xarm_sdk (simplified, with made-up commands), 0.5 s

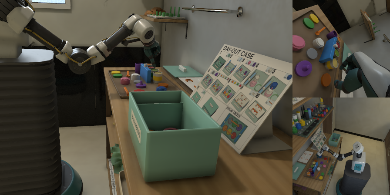R 653 -92 913, 40 4 -92, 23 96 14, 20, tips 15 23 124, 15 71 125, 7 44 74, -10 40 66, -21 39 60. Base. Camera 245 -1299 1186, 28 90 -34, 96 -28 4
arm.set_servo_cartesian([652.6, -91.9, 912.8, 171.3, 22.0, 163.6])
arm.set_gripper_position(176)
arm.move_thumb(14.9, 22.7, 124.4)
arm.move_index(15.5, 71.1, 125.3)
arm.move_middle(6.6, 44.0, 74.3)
arm.move_ring(-9.9, 40.2, 65.9)
arm.move_little(-21.4, 39.4, 59.6)
base.move(0.0, 0.0, 0.0)

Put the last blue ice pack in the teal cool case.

arm.set_servo_cartesian([653.0, -90.9, 912.6, 171.4, 22.0, 163.6])
arm.set_gripper_position(179)
arm.move_thumb(15.1, 23.2, 124.5)
arm.move_index(15.4, 71.2, 125.3)
arm.move_middle(6.5, 44.0, 74.4)
arm.move_ring(-9.9, 40.2, 66.0)
arm.move_little(-21.2, 39.4, 59.7)
base.move(0.0, -0.1, 11.5)
